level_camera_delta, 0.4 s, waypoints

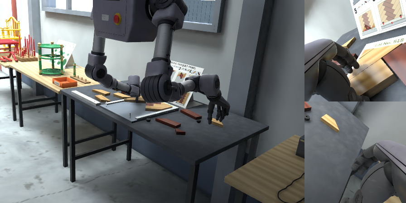R 331 468 1245, 0 100 0, 73 0 68, 56, tips 15 11 124, 24 82 125, 5 82 125, -11 40 66, -27 38 59. L -60 573 1849, 2 95 31, -4 31 -95, 56, tips 15 -11 125, 24 -82 125, 5 -82 126, -11 -40 65, -27 -38 59. Base. Camera 613, 2 30 95, 100 -7 0

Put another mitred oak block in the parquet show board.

R500500500500500500501t500500500i500500500m500499500r500500500l500500500 L500500504500500500499t500499500i500500500m500500500r500500500l500500500 B500500500
